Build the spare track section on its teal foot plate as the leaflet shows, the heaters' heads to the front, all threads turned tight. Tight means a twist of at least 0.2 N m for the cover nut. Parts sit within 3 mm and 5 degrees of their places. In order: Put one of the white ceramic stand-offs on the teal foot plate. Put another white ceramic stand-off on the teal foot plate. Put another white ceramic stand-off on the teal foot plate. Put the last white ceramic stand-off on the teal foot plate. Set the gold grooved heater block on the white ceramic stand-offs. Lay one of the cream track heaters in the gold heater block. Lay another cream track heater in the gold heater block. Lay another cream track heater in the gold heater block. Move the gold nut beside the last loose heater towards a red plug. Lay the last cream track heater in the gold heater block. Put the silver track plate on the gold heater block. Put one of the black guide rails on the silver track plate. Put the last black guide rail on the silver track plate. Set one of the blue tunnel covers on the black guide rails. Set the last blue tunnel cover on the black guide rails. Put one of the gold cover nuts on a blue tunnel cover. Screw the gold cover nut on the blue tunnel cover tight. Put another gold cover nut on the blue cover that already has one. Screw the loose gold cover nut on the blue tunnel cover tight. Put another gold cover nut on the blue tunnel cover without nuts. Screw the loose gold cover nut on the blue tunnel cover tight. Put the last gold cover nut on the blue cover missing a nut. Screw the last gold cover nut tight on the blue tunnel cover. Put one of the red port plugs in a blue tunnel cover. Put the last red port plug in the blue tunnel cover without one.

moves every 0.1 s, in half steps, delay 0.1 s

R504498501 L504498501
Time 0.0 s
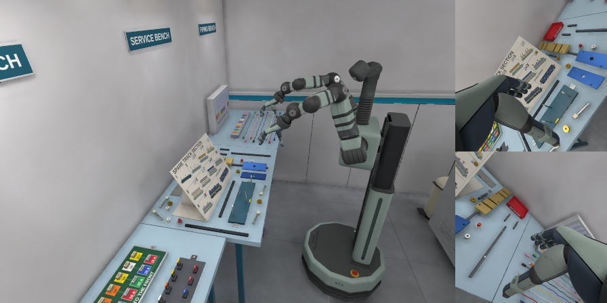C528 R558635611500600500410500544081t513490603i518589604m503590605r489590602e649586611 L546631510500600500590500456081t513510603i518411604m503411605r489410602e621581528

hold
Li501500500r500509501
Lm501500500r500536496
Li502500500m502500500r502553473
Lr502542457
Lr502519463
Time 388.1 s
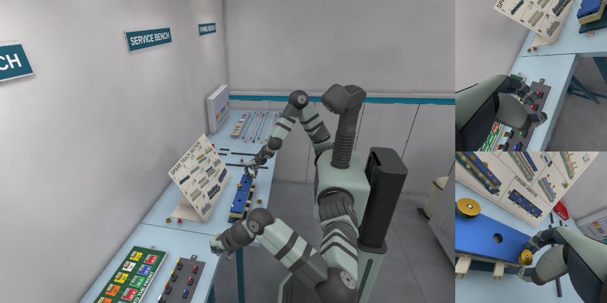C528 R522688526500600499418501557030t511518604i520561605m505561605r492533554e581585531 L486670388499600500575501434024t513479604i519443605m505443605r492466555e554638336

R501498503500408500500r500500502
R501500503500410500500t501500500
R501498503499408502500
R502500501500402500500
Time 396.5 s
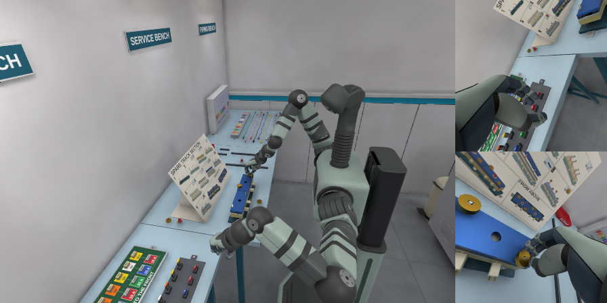C528 R522688528500600500427500569000t503544598i520549604m505547604r492536547e578585527 L486670389499600500575501434024t513479604i519443605m505443605r492466555e554638336

Ri497488496
R501498485i498487495m498487493
hold
Rt512510496m499486493
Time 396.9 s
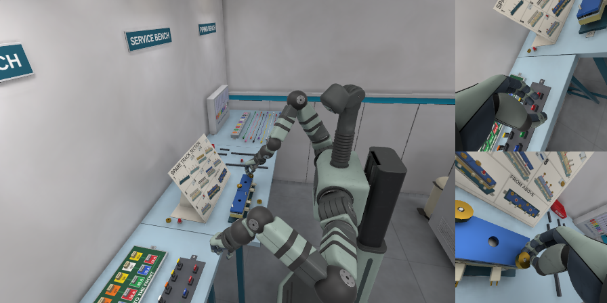C528 R521688528499600500433500574000t502546597i521547604m501548605r492536547e576585523 L486669389499600500575501434024t513479604i519443605m505443605r492466555e554638335

Rt511502500i498495497m503491495r500499502
Rt509485505i499507500m504504499r500498505
Rt507472507i500514501m500513500r500499506
Rt508468507i501515501m501513500r500500506
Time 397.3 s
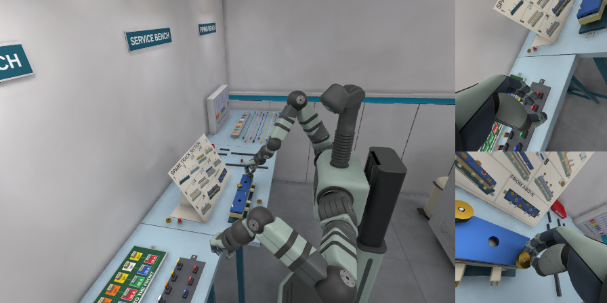C528 R521688528499600500433500574000t503545596i520551604m504551605r492534550e576585523 L486669389499600500575501434024t513479604i519443605m505443605r492466555e554638335

Rt509463508i500510501r500500504
Rt512461507i499504500
Rt515458506
Rt515455504
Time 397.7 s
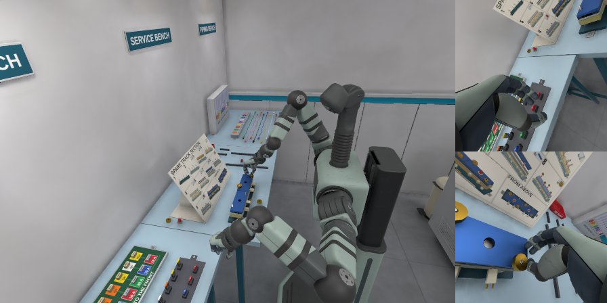C528 R521687530499600501433499574015t504536599i520564605m505563605r492534555e577585523 L486669390499600500575500434024t513479604i519443605m505443605r492466555e554638335

Rt518453502
Rt520452501
R509506469497494497500t520453500
R512508468497488497500t519454500
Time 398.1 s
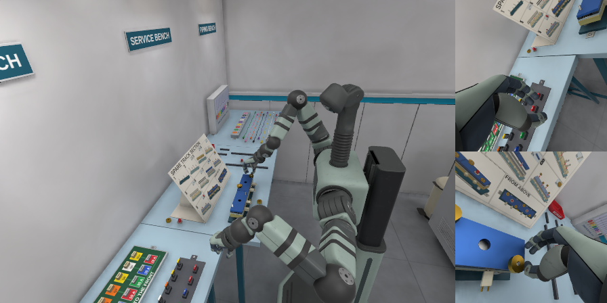C528 R521686531499600501432498573019t505531601i520564605m505563605r492534555e577585524 L486669390499600500575500434024t513479604i519443605m505443605r492466555e554638335

R512508468495486496500t518453499
R512508468495486496500t517453499
Rt515454499
Rt514455499
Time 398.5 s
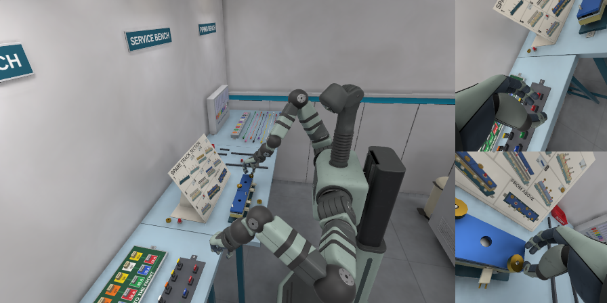C528 R520686530499600502426498568020t505531602i520564605m505563605r492534555e579585526 L486669390499600500575500434024t513479604i519443605m505443605r492466555e555638335

Rt513456499
R514510469495498496500t514457499
Rt513458500
Rt513459500
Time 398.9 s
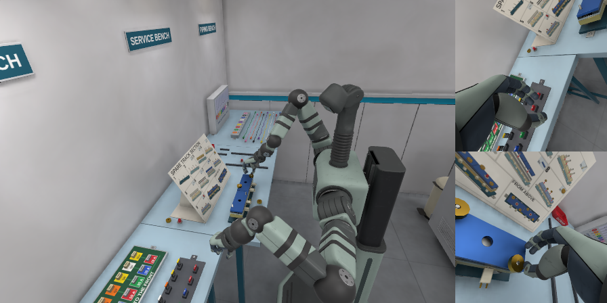C528 R520686530499600501426498567019t505532602i520564605m505563605r492534555e579585527 L486669389499600500575500434024t513479604i519443605m505443605r492466555e555638335

R513508471t513460500
R513502471t512461501
R513492471t512462501
R511486472t513465501
R503484493t506499500
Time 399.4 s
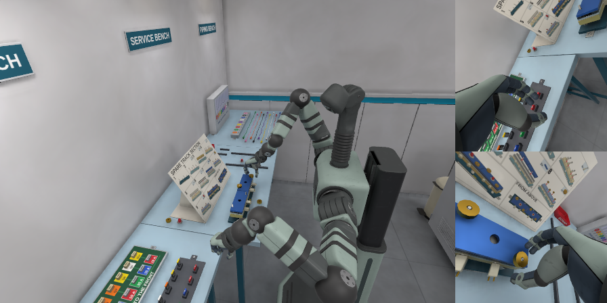C528 R522684526500600500426500567053t515498604i520564605m505563605r492534555e581584526 L487669388499600500575501434024t513479604i519443605m505443605r492466555e555638335

R499492504t500515501
Rt498516501
Rt498511500
R504498500t498499500i500498500m500499500
